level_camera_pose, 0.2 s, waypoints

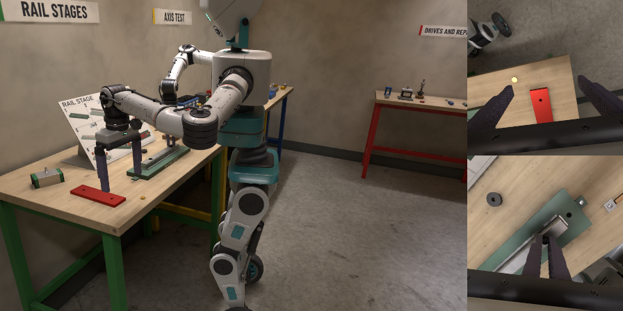R -260 527 1382, 0 100 0, 95 0 31, 12. L -324 467 902, 0 100 0, -43 0 -90, 128. Base. Camera 588, 2 38 92, 100 -5 0
R435632595500600500595500531012 L419617476500600500457500410128 B500500500

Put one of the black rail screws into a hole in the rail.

R435632595500600500595500531027
